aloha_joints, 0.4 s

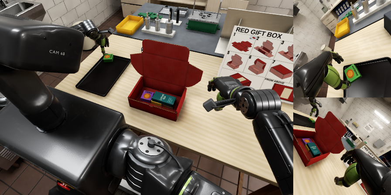R joints 65 107 -55 132 102 -41 -1, 370 -325 1065, 24 11 -97, 85 47 26, 61, tips 15 9 124, 21 85 125, 4 85 125, -13 85 121, -28 87 109. L joints 83 48 -85 76 54 -66 57, 638 354 933, 0 2 -100, -92 -38 -1, 69, tips 15 -5 124, 23 -89 125, 7 -89 125, -10 -40 66, -21 -39 60. Torso joints 406. Base. Camera -70 -291 1549, 56 30 -77, 42 -91 -5
[1.446, 0.842, -1.486, 1.321, 0.949, -1.149, 0.990, 0.72, 0.015, -0.005, 0.124, 0.023, -0.089, 0.125, 0.007, -0.089, 0.125, -0.010, -0.040, 0.066, -0.021, -0.039, 0.060, 1.137, 1.866, -0.966, 2.312, 1.785, -0.716, -0.018, 0.63, 0.015, 0.009, 0.124, 0.021, 0.085, 0.125, 0.004, 0.085, 0.125, -0.013, 0.085, 0.121, -0.028, 0.087, 0.109, 0.406, 0.000, 0.000, 0.000]

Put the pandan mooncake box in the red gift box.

[1.345, 0.810, -1.497, 1.278, 0.877, -1.074, 1.060, 0.72, 0.015, -0.004, 0.124, 0.023, -0.089, 0.125, 0.007, -0.089, 0.125, -0.010, -0.040, 0.066, -0.021, -0.039, 0.060, 1.137, 1.867, -0.966, 2.312, 1.785, -0.716, -0.018, 0.63, 0.015, 0.009, 0.124, 0.021, 0.085, 0.125, 0.004, 0.085, 0.126, -0.013, 0.085, 0.121, -0.028, 0.087, 0.109, 0.406, 0.000, 0.000, 0.000]
